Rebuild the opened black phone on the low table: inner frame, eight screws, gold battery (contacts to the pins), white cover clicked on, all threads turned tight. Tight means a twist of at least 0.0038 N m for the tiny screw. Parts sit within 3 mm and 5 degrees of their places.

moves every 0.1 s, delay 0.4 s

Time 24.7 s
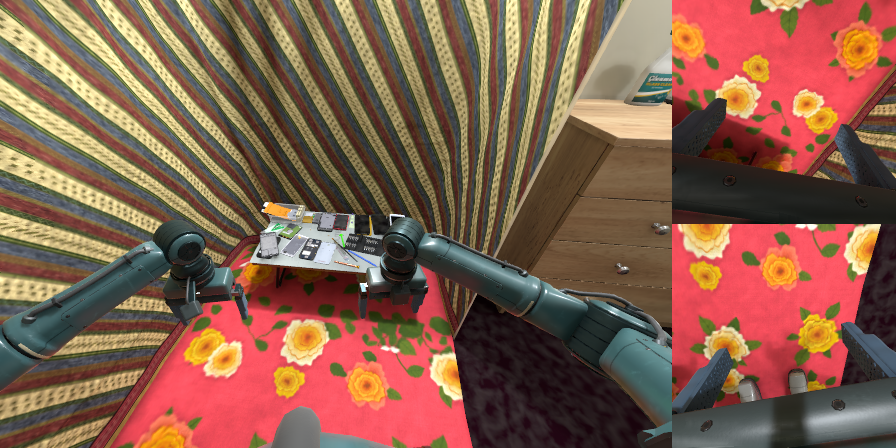C538 R527630338500600500599500511110e590583295 L433626332500600500401500488110e390579271

hold
B502500499
B508502498
B516504496
B524506494
B532507491
B539508489
B545509488
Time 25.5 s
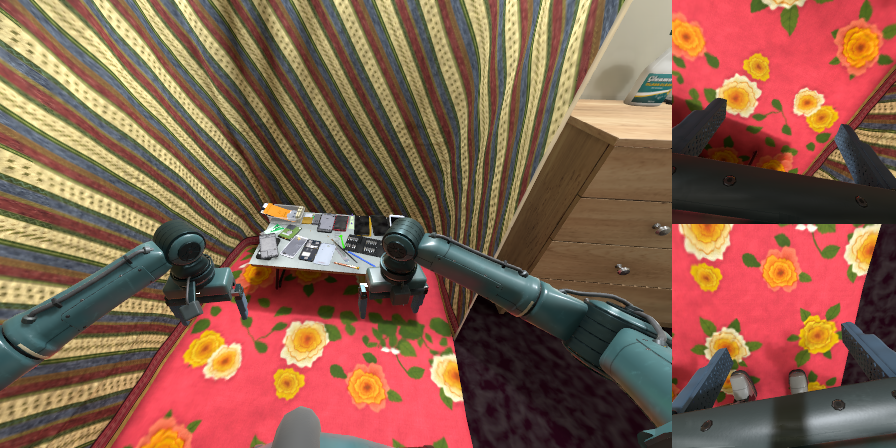C538 R527630339500600500599500511110e590583296 L433626333500600500401500488110e390579272

B551511487
B556512486
B560513484
B563513483
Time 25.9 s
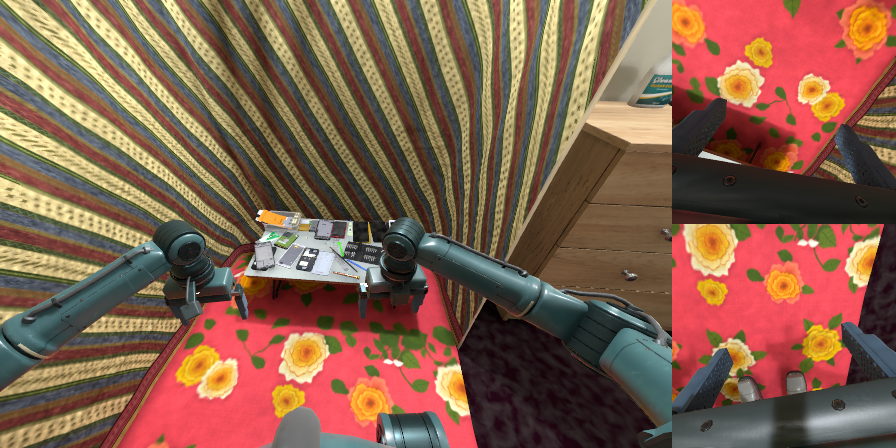C536 R528629340500600500599500510110e591582295 L434625335500600500401500489110e391579273

B566514482
B567514482
B568514482
B569514482
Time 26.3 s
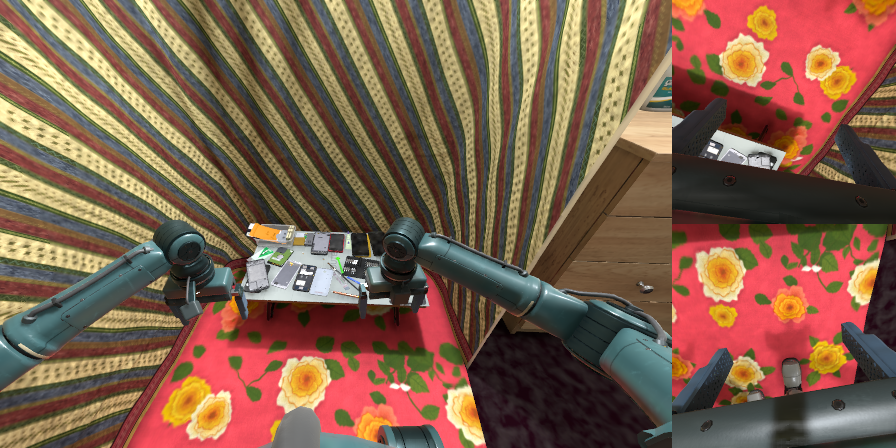C537 R528629341500600500599500510110e591582295 L434625336500600500401500489110e391578272

B566514482
B563513483
B561513484
B557512485
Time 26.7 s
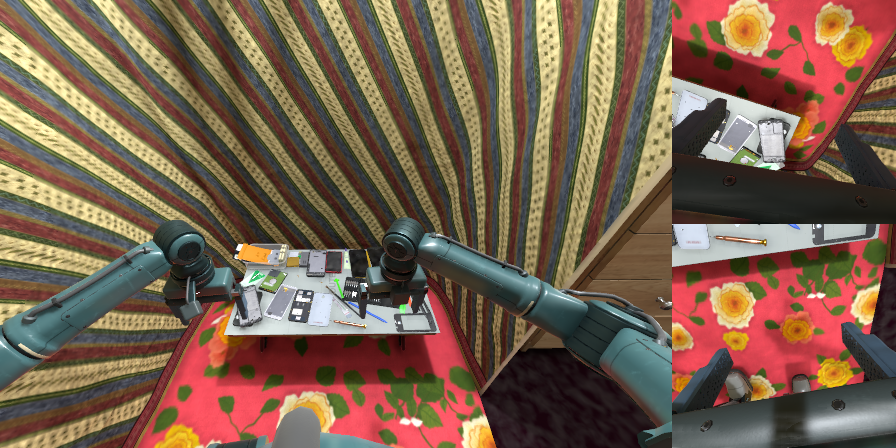C538 R527625340500600500599500512110e591578294 L433621334500600500401500488110e390574269

B553511486
B547510488
B540509489
B533507491
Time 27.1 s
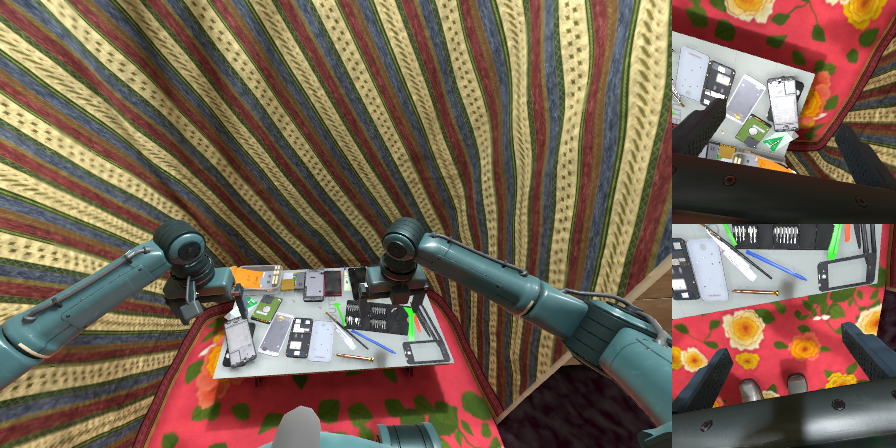C537 R527630344500600500599500511110e590583298 L432626338500600500401500489110e389579275

B525505493
B518504495
B510502497
hold
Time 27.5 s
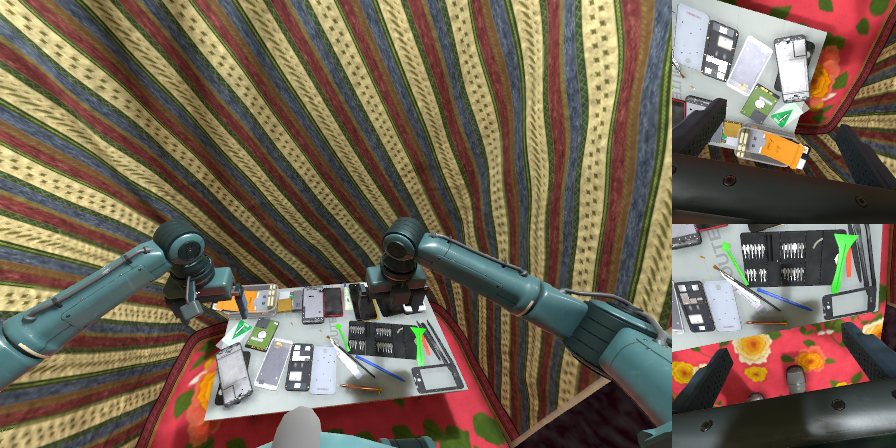C537 R530630340500600500599500512110e593583296 L436627333500600500401500488110e393580271

hold
hold
hold
hold
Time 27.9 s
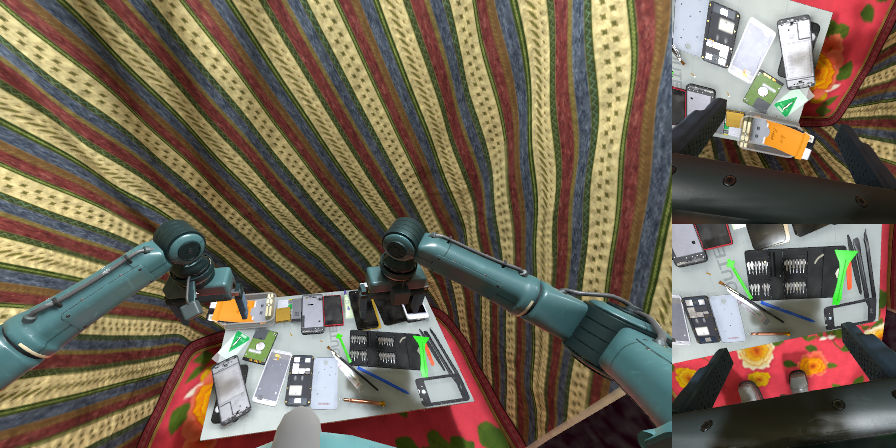C537 R531628342500600500599500512110e594581299 L437624335500600500401500487110e393577274

R500504500e500504500 L500504500e500504500
R500511500e500511500 L500511500e500511500
R500519500e500518500 L500519500e500518500
R500524500e500522499 L500524500e501522500
R500526500e500523499 L500526500e501523499
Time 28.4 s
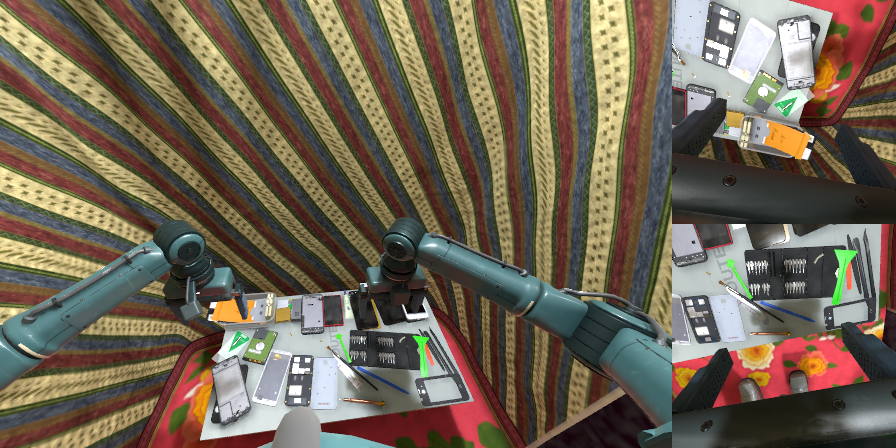C537 R530628342500600500599500512110e593581299 L436624335500600500401500487110e393577274

R500523500e500521500 L500522500e500521500
R500520500e500520500 L500520500e500520500
R500518500e500520500 L500518500e500519500
R500512500e500517502 L500512500e499517501
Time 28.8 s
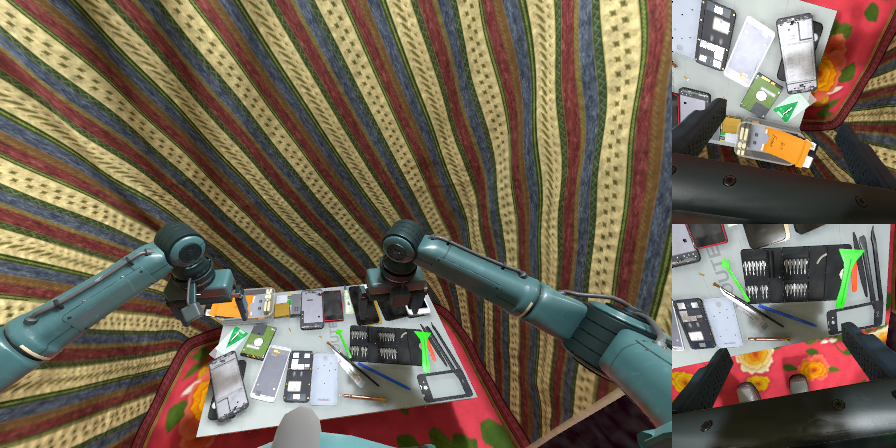C538 R529636336500600500599500512110e592587294 L435632329500600500401500487110e392583269

R500505500 L500505500
hold
hold
L500501500
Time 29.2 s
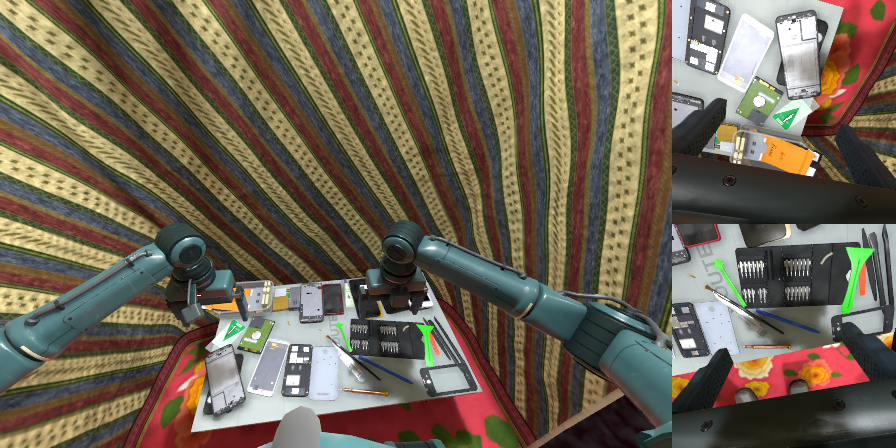C537 R530634338500600500599500512110e593585295 L436630331500600500401500487110e393581270

hold
R503503499500496500495 L501501499499498499484
R513510494500485500500 L502505495496490497500
R523517490500475500494 L502508491493484495469
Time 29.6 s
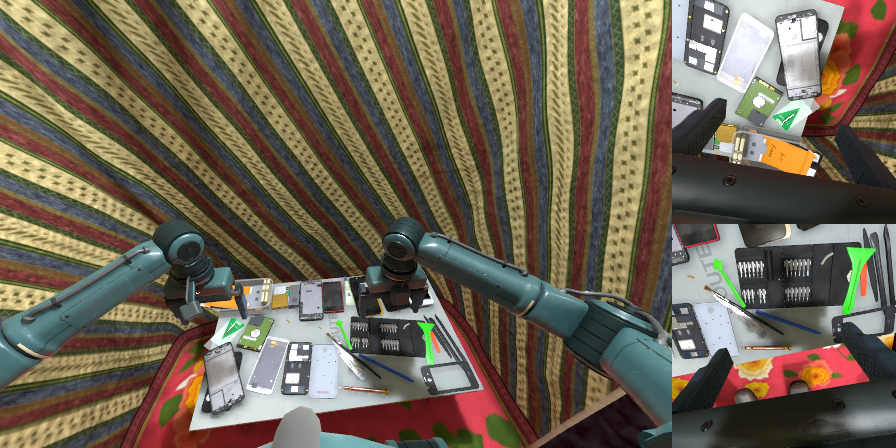C538 R528632336500600500599500511110e590585294 L434628330500600500401500488110e390581270

R527519488500471500500 L503509490492481494500
R527519488500471500496 L503509490491481494471
R527519489500471500500 L503509491492481494500
R527520489500471500495 L503509491492481494474
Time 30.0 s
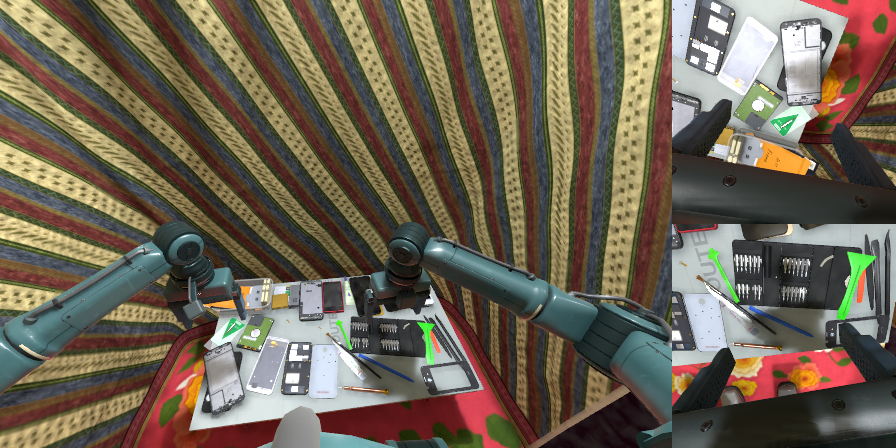C538 R531635335500600500597500526101e593585292 L434629329503600496402502478096e390582270

R527519489500471500500 L503509491492481494500
R527519488499471499495 L504508491492481494476
R526519489500471499500 L504508491492481494500
R526520489500471500496 L503508492492482493477
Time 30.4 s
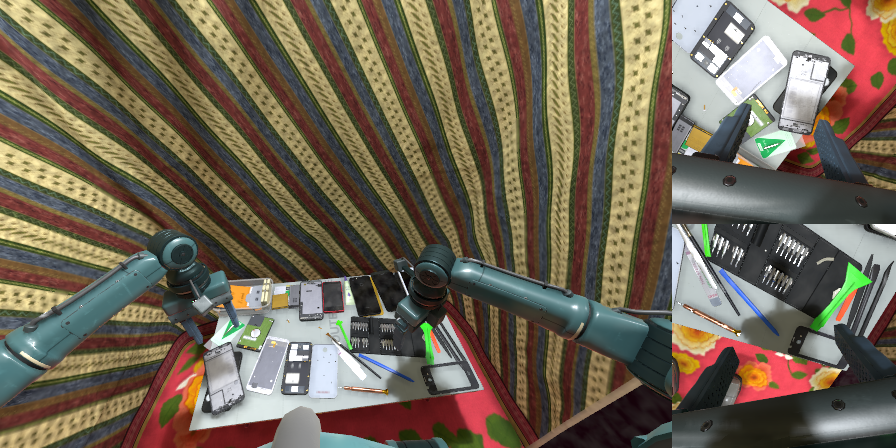C538 R543643330499600500576500565093e603582285 L435633325515598486413506450060e391585267

R527519489500471500500 L503508492492482493500
R527519488499470500495 L504509492492481494477
R527519489500470500500 L504508492492481494500
R523517490500474500500 L503507493493484495500
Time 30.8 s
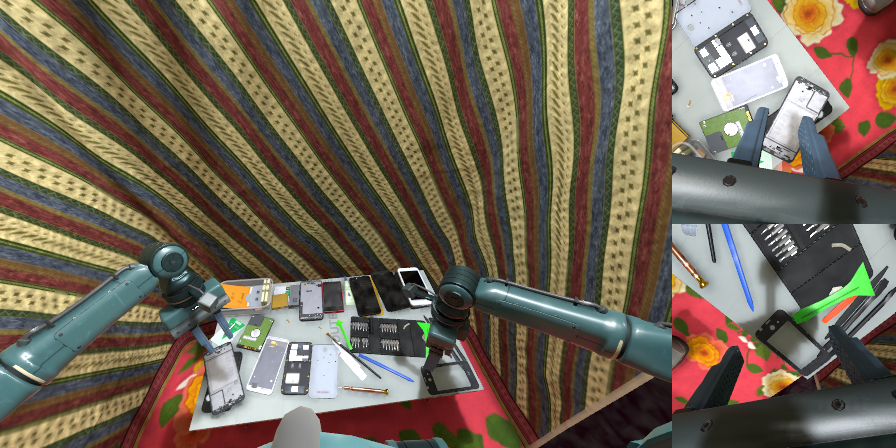C538 R555652325500600500541500591083e611579278 L437637321529594481432506427027e391589264

R513509494500486500500 L502504497496491497500
R504502499500496500500
L500500500
hold
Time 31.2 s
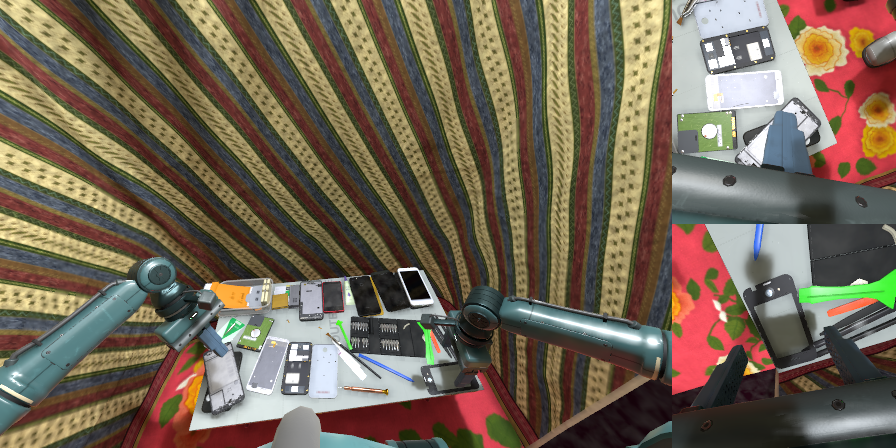C538 R567661320500600500497500600078e617575272 L438640317543588480456501410000e390592258

R499504500
R497517501
R496528501
R497526501
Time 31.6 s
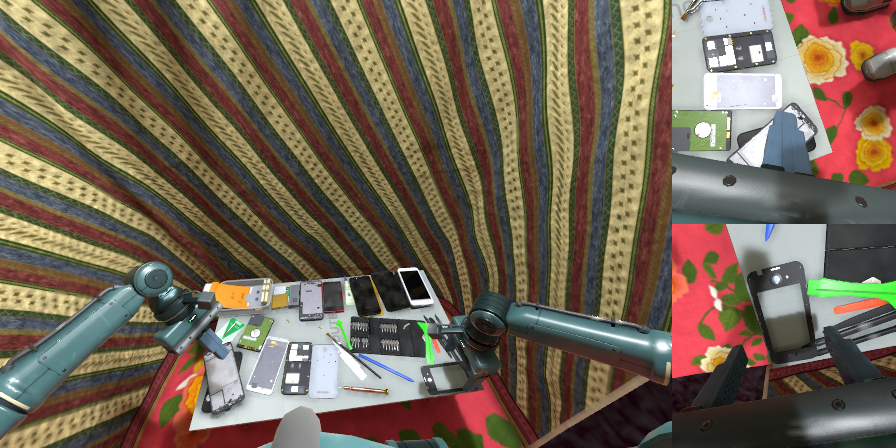C538 R569662319500600500489500599078e618574271 L439641317546587480460500408000e390593257

R498519501
R499513501
R499509500
R500504500
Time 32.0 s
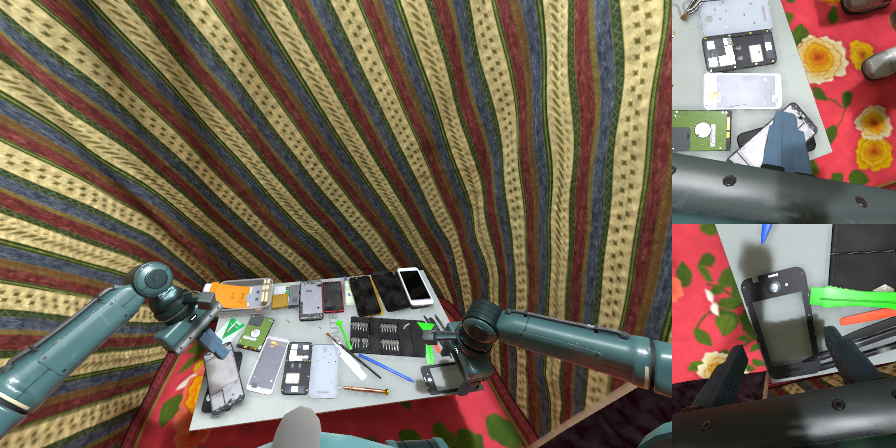C538 R568670319500600500489500599078e616578272 L439641317546587480460500408000e390593257

hold
R500500500500500500497
R500500500500500500496
hold
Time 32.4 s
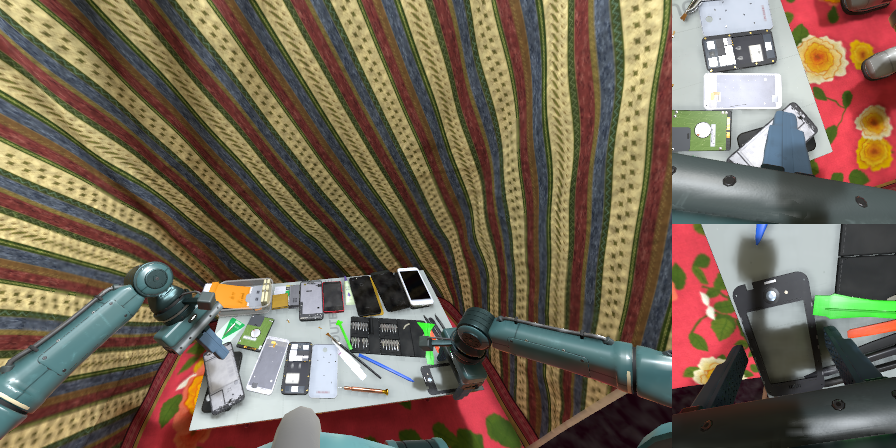C538 R567675319500600500489500599078e613582273 L439641317546587480460500408000e390593257

R500500500500500500497
hold
R500500500500500500497
hold
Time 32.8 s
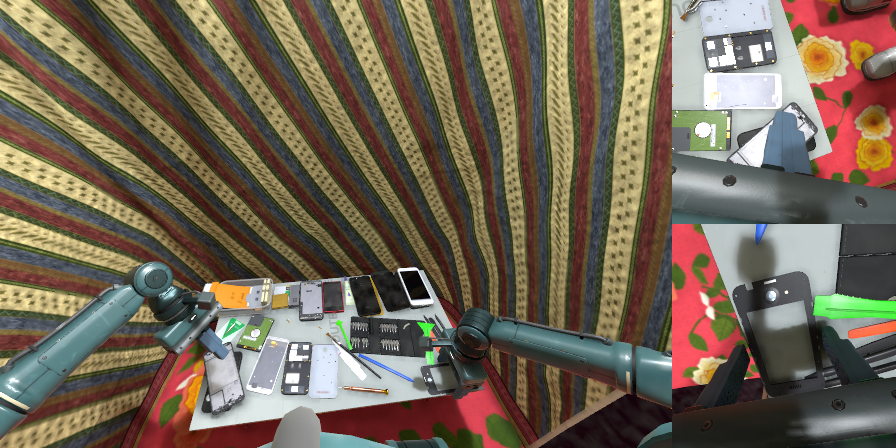C538 R567675319500600500489500599074e613582273 L439641317546587480460500408000e390593257

R500500501500500500497
hold
R500500500500500500497
hold
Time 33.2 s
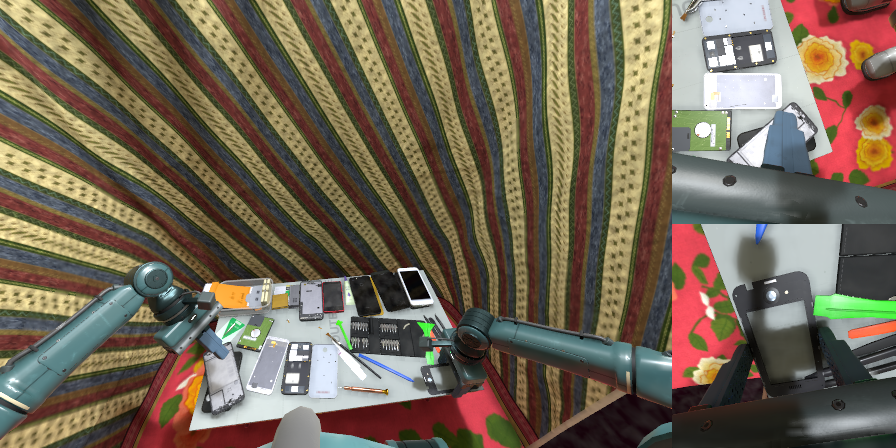C538 R567675319500600500489500599068e613582273 L439641317546587480460500408000e390593257

hold
hold
hold
hold
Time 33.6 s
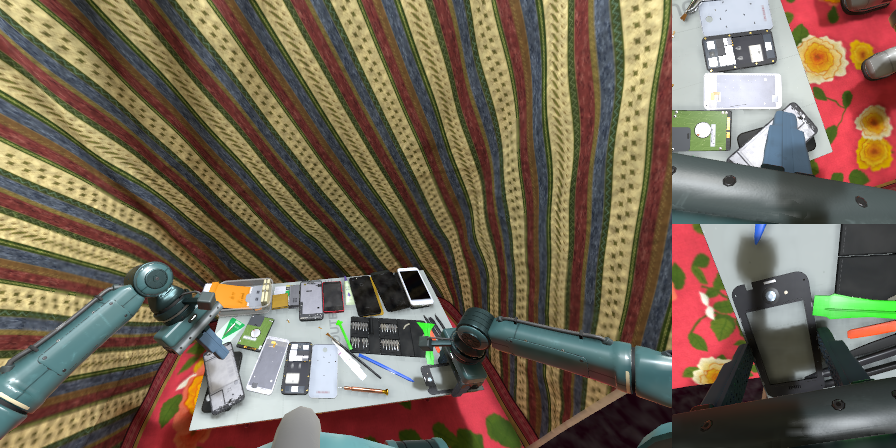C538 R567675320500600500489500599065e613582273 L439641317546587480460500408000e390593257

Re500495505
Re501490509
R500500500e500490510
Re500490510
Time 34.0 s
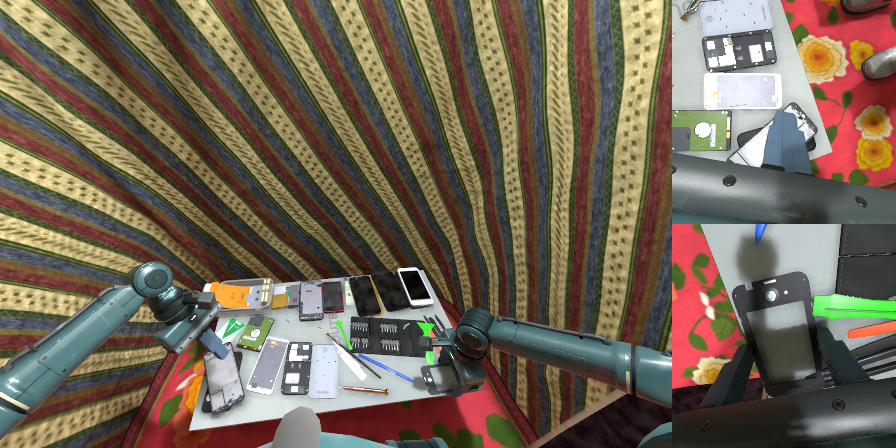C538 R567676320500600500489500599065e613582273 L439641317546587480460500408000e390593257

Re499490510
R499491500
R498476500500501500500
R490471501500506500500e505488502
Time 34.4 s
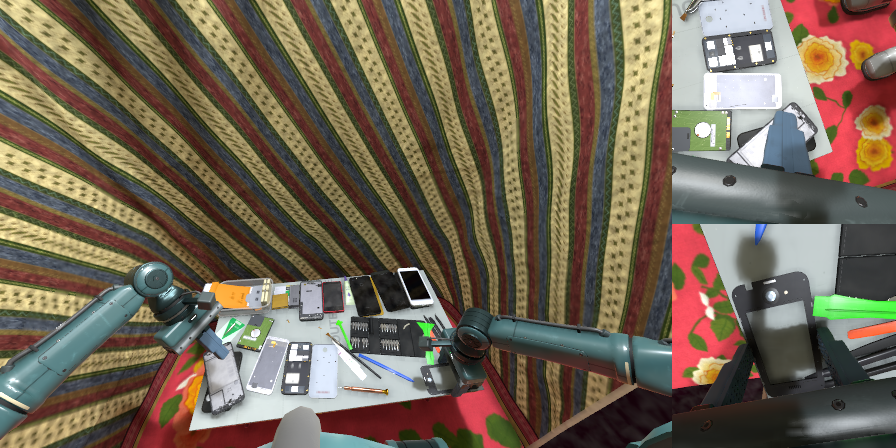C538 R567676320500600500489500599065e613579276 L439641317546587480460500408000e390593257

R476478502500514500500e496497509
R460488503500522501500e485510514
R449496504500528501500e476518518
R444500503500532501500
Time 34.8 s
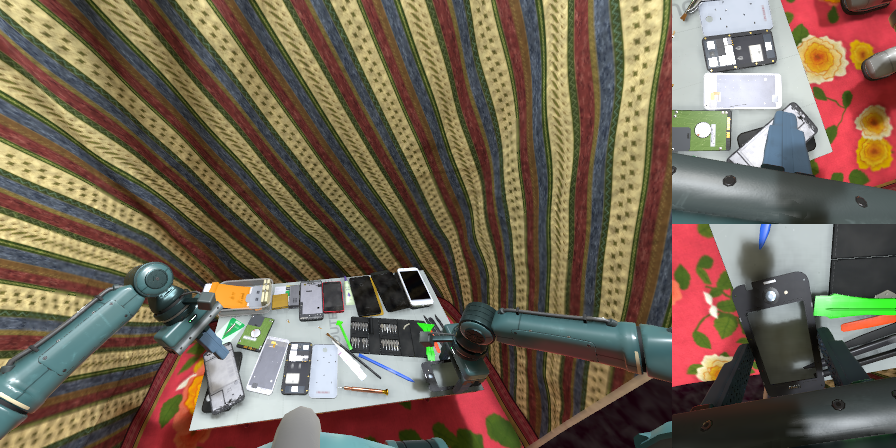C537 R567667323500600500490500600065e616572281 L440639319546587480461500408000e391591258

R442501504500533501500
R443501504500533501500
R443501504500533501500
R443501504500533501500
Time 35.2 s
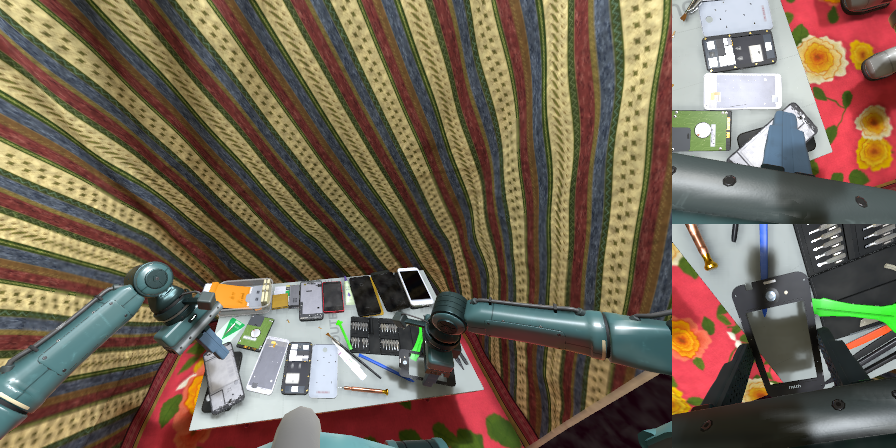C538 R548664321499600500526500596065e609577283 L439641317546587480460500408000e390593257

R442500504500533501500
R444500504500532501500e453515509
R446501503500531501500
R451501503500528501500
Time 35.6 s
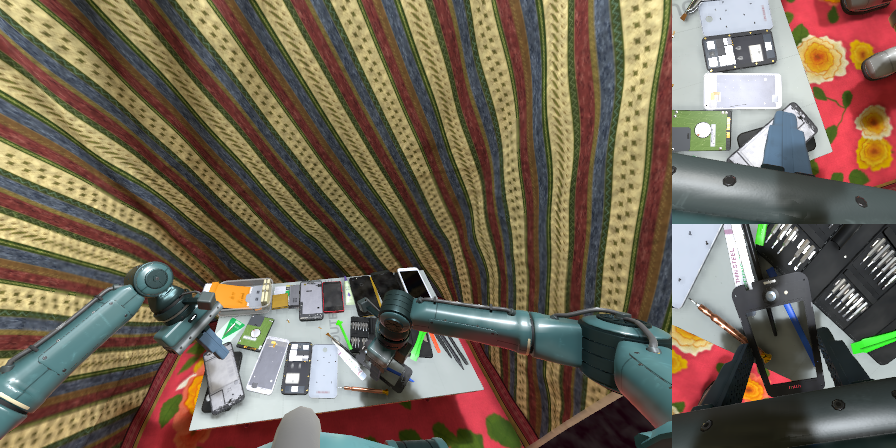C538 R523665323498600500569501572065e592587290 L439641317546587480460500408000e390593257

R457503503501525501500
R463504503501522501500
R467503503500519501500
R476502502500513500500
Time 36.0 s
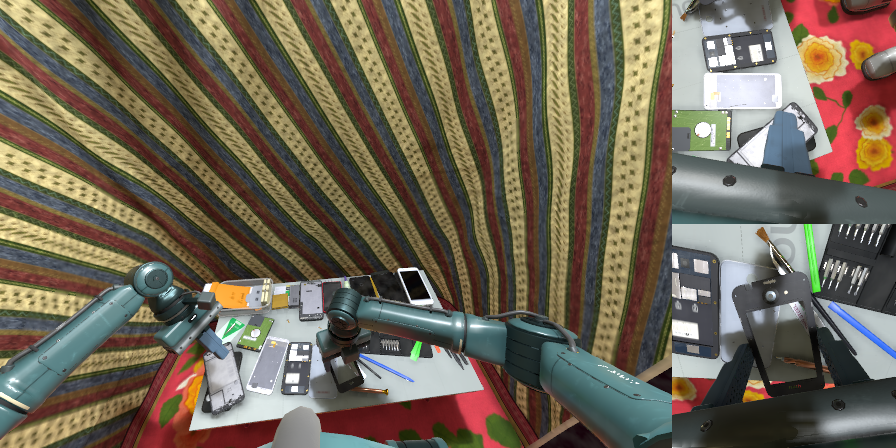C538 R498665324497600501595502532065e571595294 L439641317546587480460500408000e390593257

R489501500500506500500
R498501500
hold
R500500500
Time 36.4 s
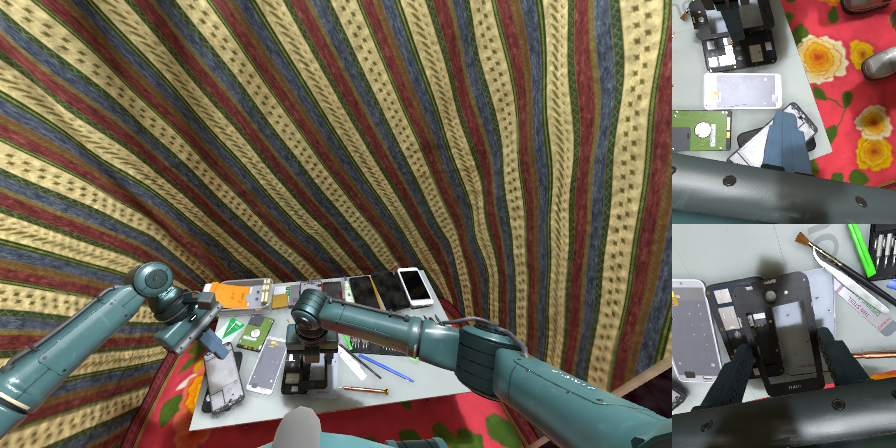C538 R483666325497600502600503501065e554598294 L439641317546587480460500408000e390593257

R497503500e498497503
R490508501501500500500e490496503
R484511501e483496502
R484511501e481496501
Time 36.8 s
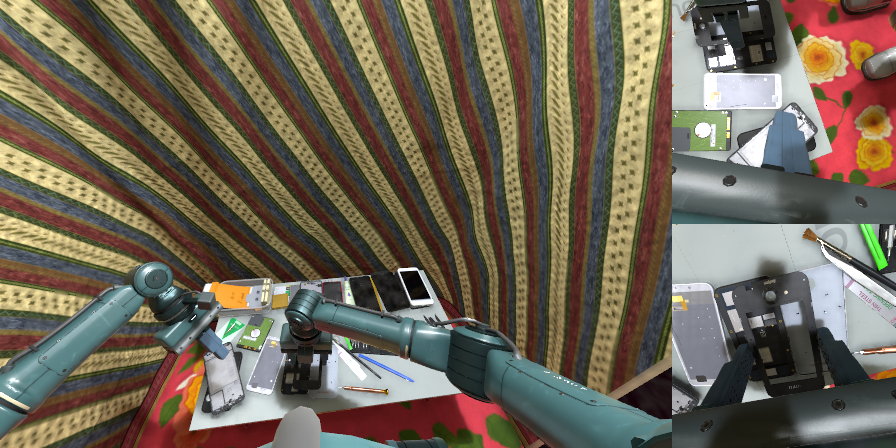C538 R481666326497600502600503498065e551598293 L439641317546587480460500408000e390593257

R488510501e484497500
R492508501e489496500
R496506500
R499504500
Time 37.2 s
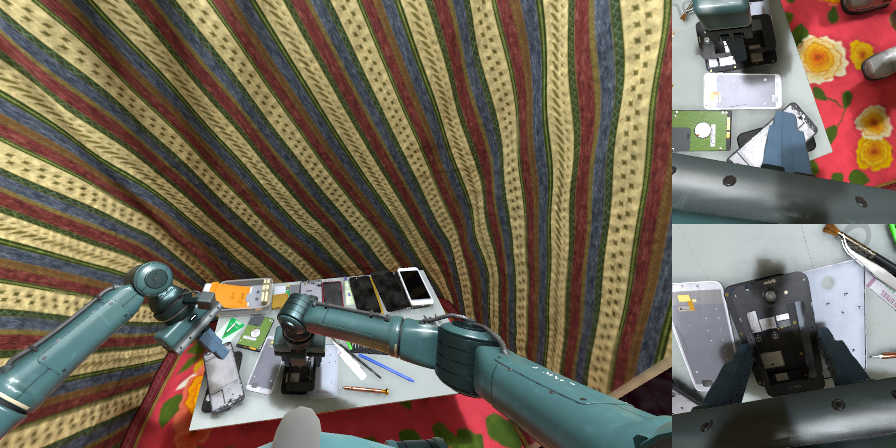C538 R476670326497600503600503498065e546597294 L439641317546587480460500408000e390593257

R500504499
R500502500
R500502500500500501510
hold
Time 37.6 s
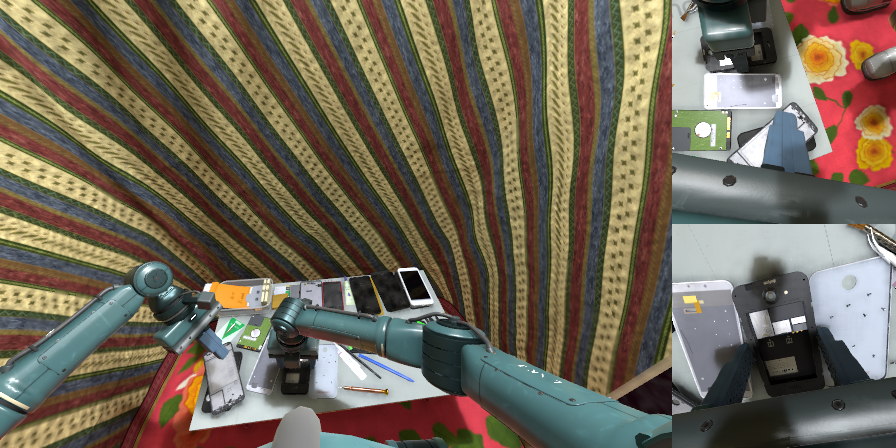C538 R473673326497600503600503498065e541596294 L439641317546587480460500408000e390593257

hold
hold
R500497500
R500493500
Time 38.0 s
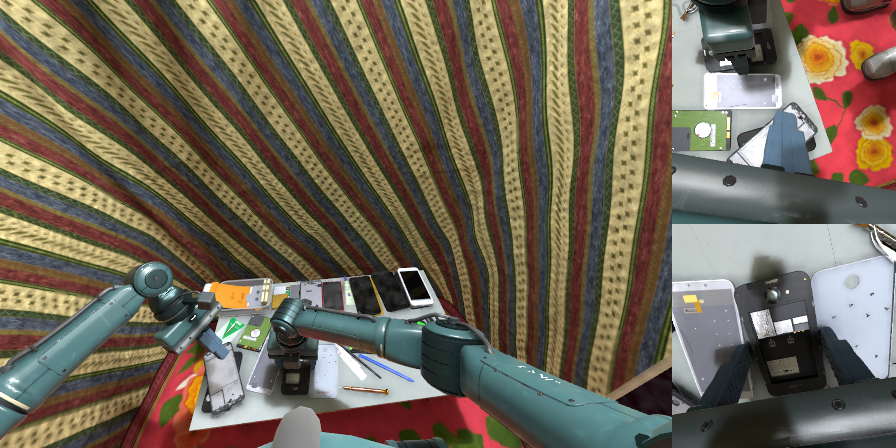C538 R473673326497600503600503498075e541596294 L439641317546587480460500408000e390593257

R500492501
R500496500
hold
hold
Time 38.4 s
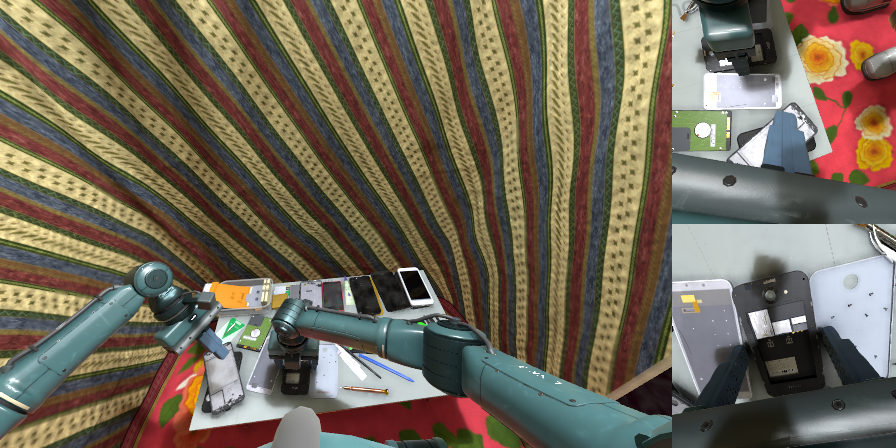C538 R473673326496600503600504498075e541596294 L439641317546587480460500408000e390593257

hold
R500500500500500500477
hold
hold
hold
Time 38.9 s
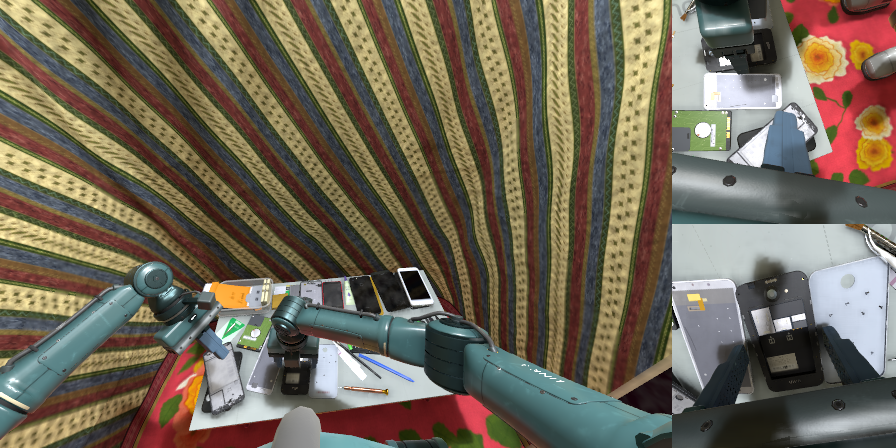C538 R473671326496600503600504498075e542596295 L439641317546587480460500408000e390593257

hold
hold
R500501500499500499500
R500502500497500497500
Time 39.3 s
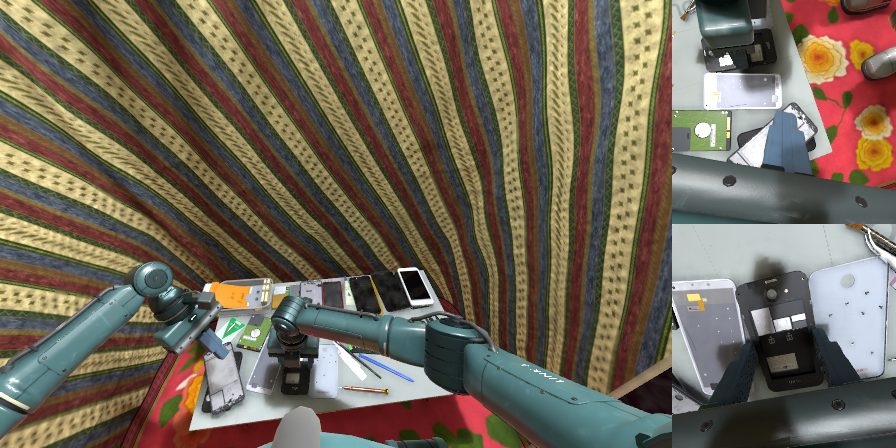C538 R473671326496600503600504498052e542596295 L439641317546587480460500408000e390593257

R500503500497500496500
R500504500
R501505499
R501506498
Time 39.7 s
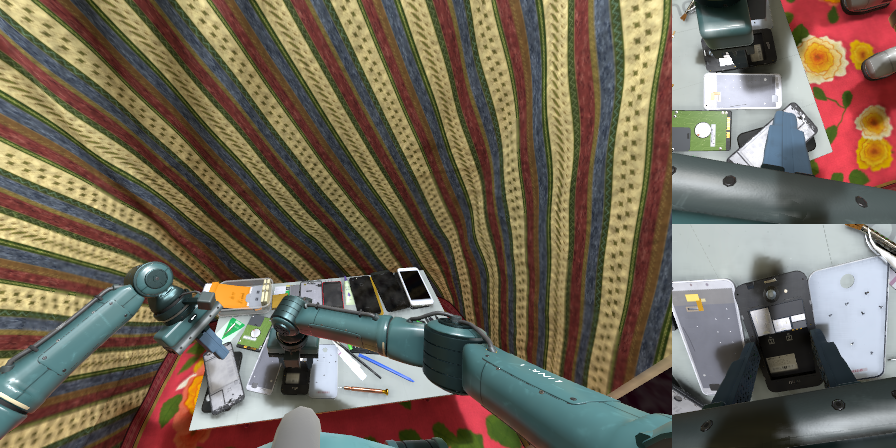C538 R474672326498600502600502498052e541596295 L439641317546587480460500408000e390593257

R502507498
R502509497
R503511497
R504514496e499501499
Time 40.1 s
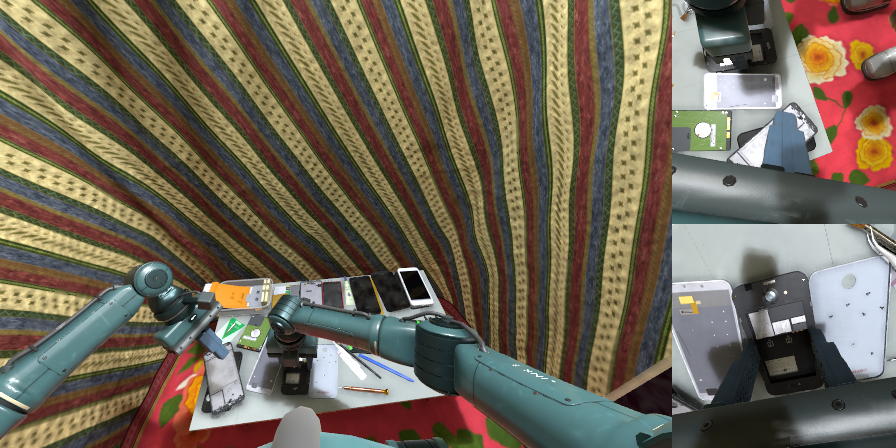C538 R473673326500600500600500498052e538595294 L439641317546587480460500408000e390593257

R504516495e499501499
R505518495
R505519494
hold
hold
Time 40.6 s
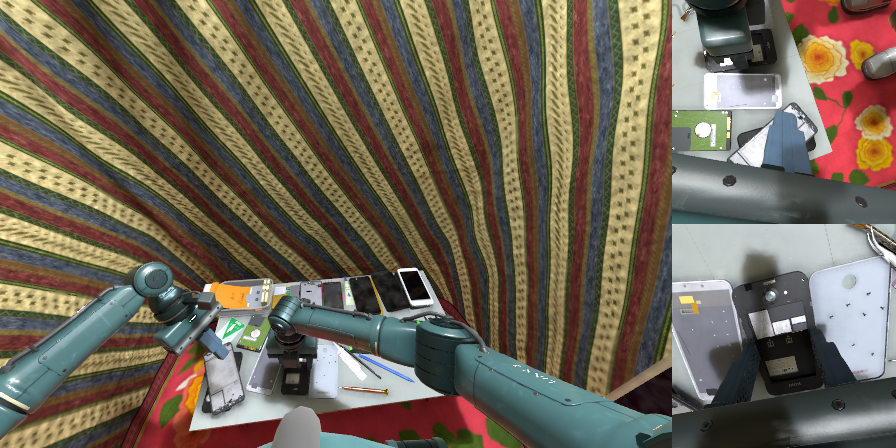C538 R473673326500600501600500498052e538595295 L439641317546587480460500408000e390593257

R506522494
R506523493e497504496
hold
hold
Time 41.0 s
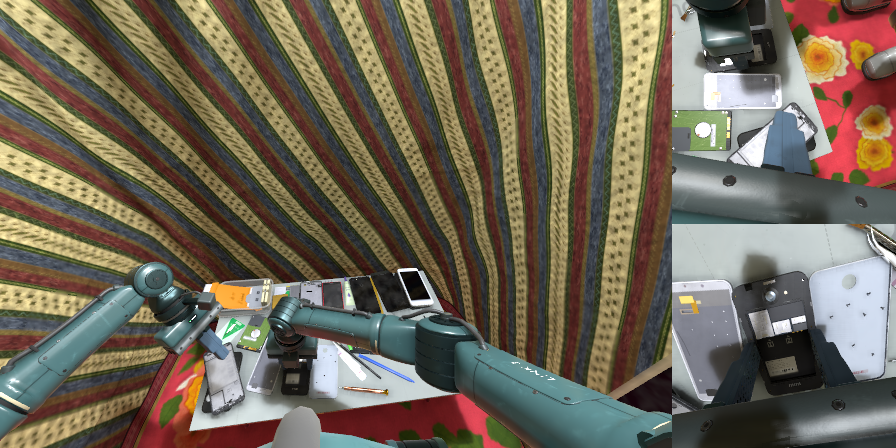C538 R473673327500600502600500498052e538594295 L439641317546587480460500408000e390593257

hold
R504516495
R502508497
R501501498
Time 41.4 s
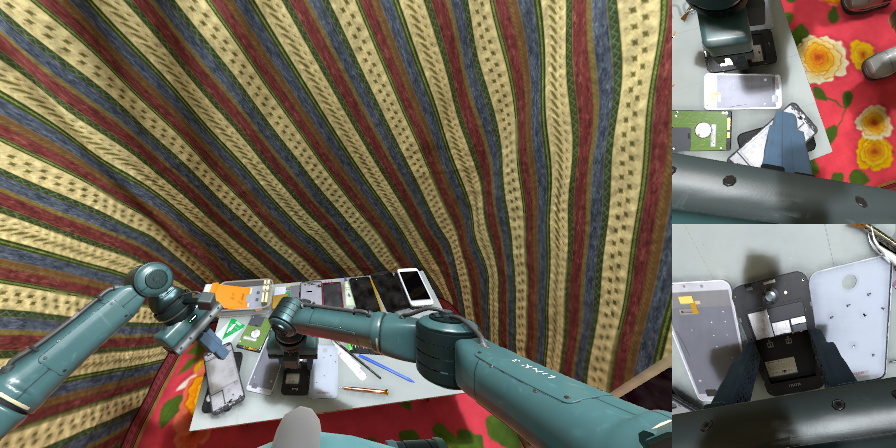C538 R473673327500600501600500498052e538594296 L439641317546587480460500408000e390593257

R500494499
R500483500
R503475500500497500495 L501500500
R517480497500487500500 L505502500499498498500
R530489492500477500491 L512504501499496494500
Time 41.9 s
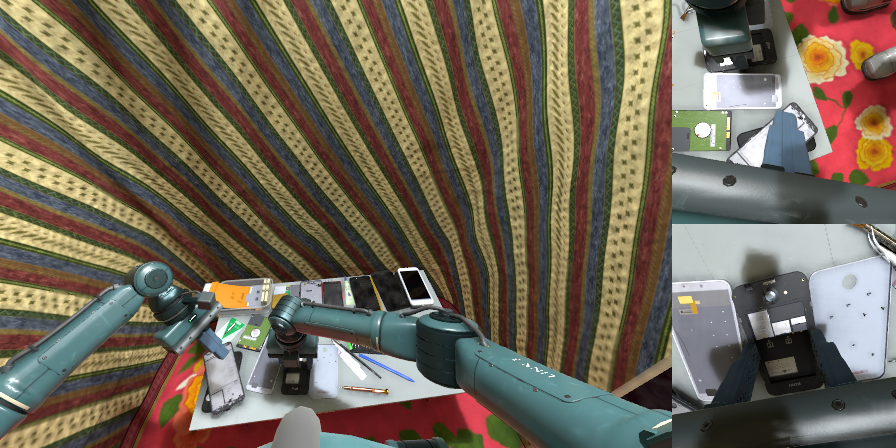C538 R474673326500600500600500498052e539593296 L439641317546587480460500408000e390593257

R539497489499470500500e544494507 L527509503499493488500
R542499488499467500495e545492506 L540513504498490482500
R543500489500467500500e545491503 L546515505497488480500
R544501489500467500495 L547514506497488479500
